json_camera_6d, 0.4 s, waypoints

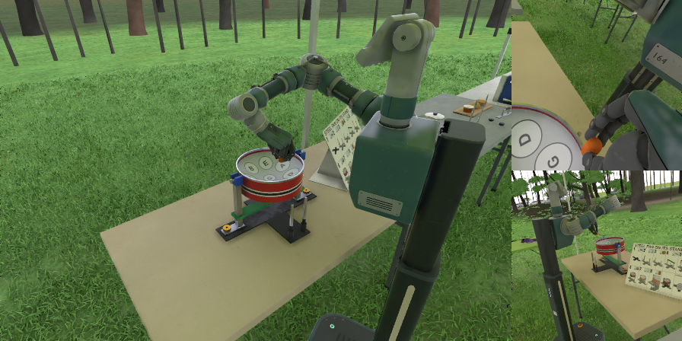R 87 -49 1034, 11 70 70, 96 12 -27, 11, tips 15 33 124, 23 59 125, 6 59 125, -10 42 56, -22 42 51. Base. Camera 822, -1 -85 -52
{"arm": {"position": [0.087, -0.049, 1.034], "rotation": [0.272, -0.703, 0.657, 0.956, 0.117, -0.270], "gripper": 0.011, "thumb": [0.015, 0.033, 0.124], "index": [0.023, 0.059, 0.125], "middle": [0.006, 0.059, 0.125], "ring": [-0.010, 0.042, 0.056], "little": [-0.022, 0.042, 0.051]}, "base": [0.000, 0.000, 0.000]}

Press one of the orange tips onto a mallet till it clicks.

{"arm": {"position": [0.127, 0.038, 1.029], "rotation": [-0.212, -0.689, 0.693, 0.977, -0.153, 0.147], "gripper": 0.000, "thumb": [0.016, 0.053, 0.117], "index": [0.022, 0.049, 0.122], "middle": [0.005, 0.049, 0.121], "ring": [-0.011, 0.042, 0.056], "little": [-0.021, 0.041, 0.051]}, "base": [0.000, 0.000, 0.000]}
